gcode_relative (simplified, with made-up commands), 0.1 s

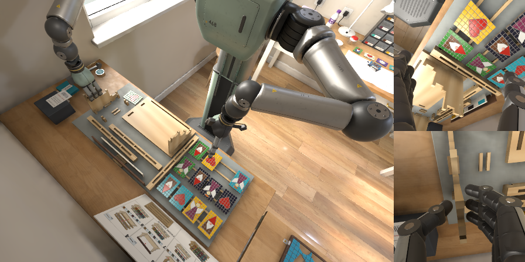R 544 -401 992, 0 9 -100, 3 100 9, 18, tips 0 -19 145, 23 17 147, 0 17 147, -23 17 147. L 394 177 1042, 9 -16 -98, 83 55 -1, 126, tips 0 76 145, 23 -74 147, 0 -74 147, -23 -74 147. Base. Camera 776 296 1742, -45 -23 -86, -60 79 11

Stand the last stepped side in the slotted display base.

T1 G91 G1 X-0.1 Y-0.1 Z-7.7 A0.0 B0.0 C0.0 S14.9
T1 M100 (index) 0.0 -0.9 -0.6
T1 M100 (middle) 0.0 -0.9 -0.6
